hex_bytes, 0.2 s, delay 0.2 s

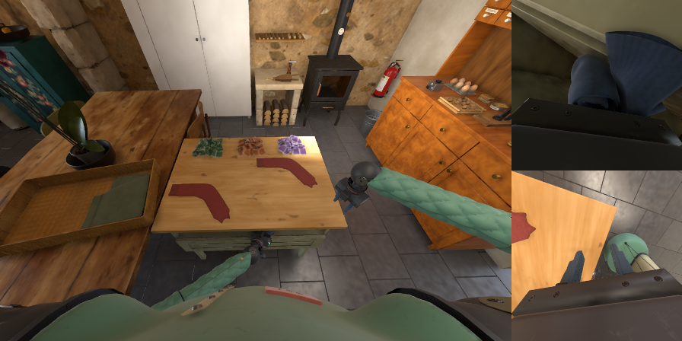R 370 675 373, -1 100 0, 51 0 -86, 48. L 69 1009 405, 46 34 82, -88 32 36, 4. Base. Head 0 50. Camera 1609, 0 77 64, 100 0 0

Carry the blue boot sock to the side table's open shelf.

8008008008008008008F17EA83C80B800800800FED800800800800800
